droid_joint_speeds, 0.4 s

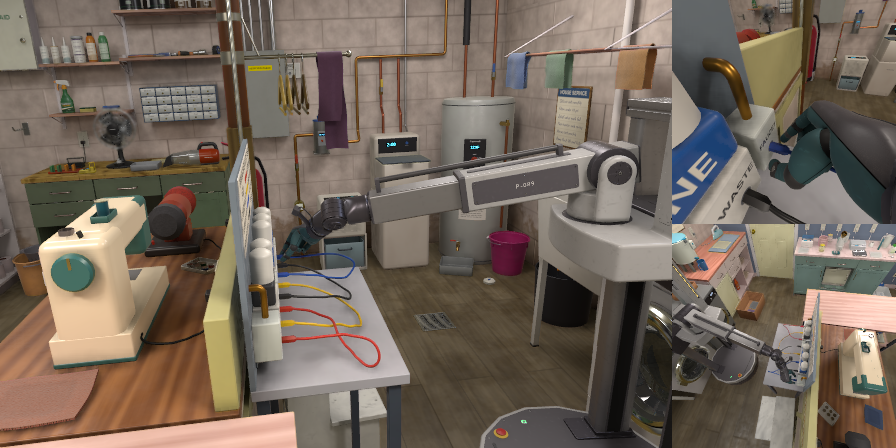R joints 5 81 211 -42 -43 112, 882 -147 80, 63 10 -77, 15 -99 -1, 13, tips 15 25 122, 15 71 123, 6 35 82, -8 30 74, -18 31 67. Torso joints 699. Base. Camera 727 1209 591, 0 -96 -30, -100 1 -4

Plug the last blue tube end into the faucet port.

[0.02, 0.12, -0.064, 0.09, -0.08, -0.13, 0.88, 0.001, -0.005, 0.000, 0.000, 0.004, -0.001, 0.001, -0.002, 0.001, 0.001, -0.001, -0.001, -0.001, 0.001, 0.002, 0.000, 0.000, 0.000, 0.000]
